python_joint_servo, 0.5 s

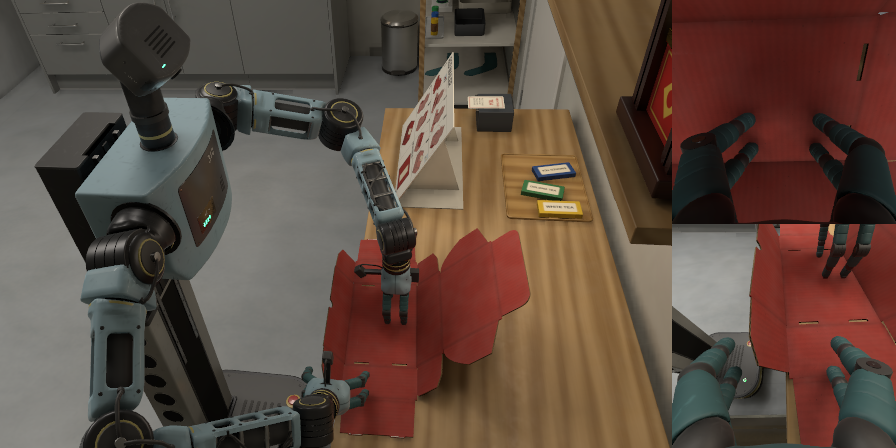R joints 16 66 -48 105 112 -51 5, 372 -178 33, 1 76 -65, 100 0 1, 100, tips 18 -59 132, 19 57 132, -19 57 132, -19 -57 132. L joints 76 18 -104 79 80 -70 -24, 476 46 17, 0 0 -100, -1 100 0, 59, tips 19 37 131, 19 -38 131, -19 -37 131, -19 37 131. Torso joints 750. Base. Camera 549 -808 1033, -17 73 -66, 98 16 -8
right.servo_j([0.283, 1.160, -0.841, 1.828, 1.958, -0.884, 0.082])
right.gripper.move(0.100)
right.move_thumb(0.018, -0.059, 0.132)
right.move_index(0.019, 0.057, 0.132)
right.move_middle(-0.019, 0.057, 0.132)
right.move_ring(-0.019, -0.057, 0.132)
left.servo_j([1.330, 0.309, -1.818, 1.385, 1.392, -1.216, -0.421])
left.gripper.move(0.059)
left.move_thumb(0.019, 0.037, 0.131)
left.move_index(0.019, -0.038, 0.131)
left.move_middle(-0.019, -0.037, 0.131)
left.move_ring(-0.019, 0.037, 0.131)
torso.move(0.750)
base.move(0.000, 0.000, 0.000)

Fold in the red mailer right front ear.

right.servo_j([0.389, 1.061, -0.843, 1.705, 1.900, -0.972, 0.100])
right.gripper.move(0.112)
right.move_thumb(0.018, -0.066, 0.131)
right.move_index(0.019, 0.066, 0.131)
right.move_middle(-0.019, 0.066, 0.131)
right.move_ring(-0.019, -0.066, 0.131)
left.servo_j([1.319, 0.315, -1.829, 1.386, 1.379, -1.200, -0.421])
left.gripper.move(0.055)
left.move_thumb(0.019, 0.040, 0.131)
left.move_index(0.019, -0.032, 0.131)
